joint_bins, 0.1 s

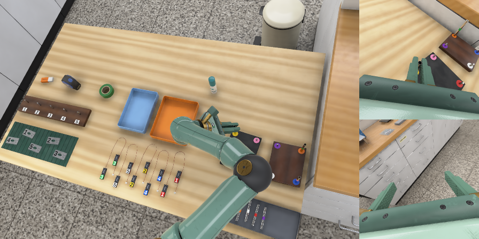R joints 15 67 47 142 -134 100 2, 471 -372 234, 85 14 -50, 13 -99 -6, 110. L joints 126 13 107 115 -12 -127 91, 465 556 73, 81 -7 -59, -8 -100 0, 7. Torso joints 158. Camera 331 192 1042, -3 44 -90, 91 -35 -21

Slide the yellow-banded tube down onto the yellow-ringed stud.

128 128 128 128 128 128 128 255 128 128 128 128 128 128 128 56 128
